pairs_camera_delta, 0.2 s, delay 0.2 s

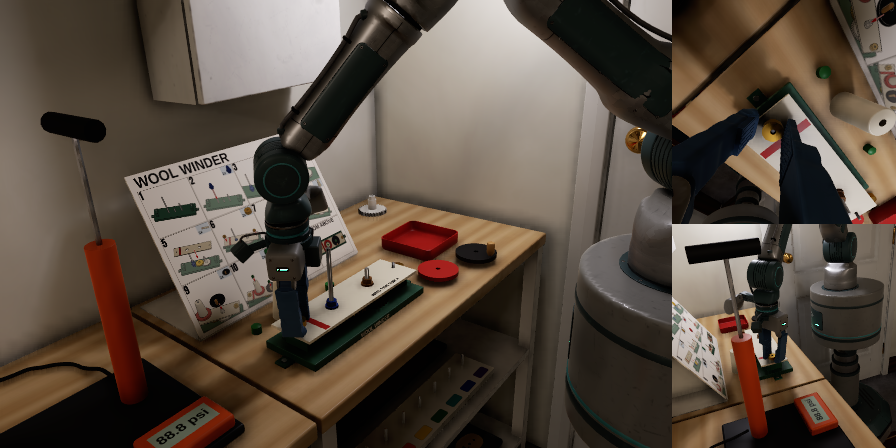R -59 143 880, 7 88 48, 10 -48 87, 32. Base. Camera 517, -6 -93 -37

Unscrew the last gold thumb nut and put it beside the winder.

position x=+2 y=+0 z=+0 rotation rx=+0.5 ry=+6.9 rz=+3.2 grip=+2 | base forward=+0 left=+0 turn_left=+0.0
